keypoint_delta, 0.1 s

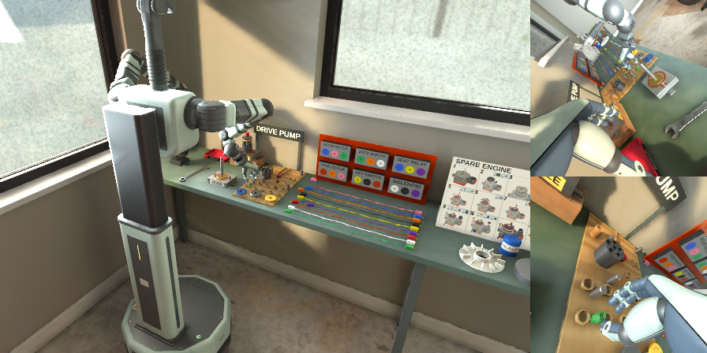R -56 804 1534, 0 100 -1, 89 0 45, 21, tips 12 23 104, 20 56 105, 5 56 106, -8 34 55. L -351 625 1807, 0 100 0, -92 0 39, 81, tips 13 10 103, 18 -89 104, 3 -89 105, -11 -90 102. Base. Camera 1638, 1 46 89, 100 -2 0

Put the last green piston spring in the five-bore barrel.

R500512500500500501500500501t500500500i500500500m500500500r500500500 L500500500 B500500500
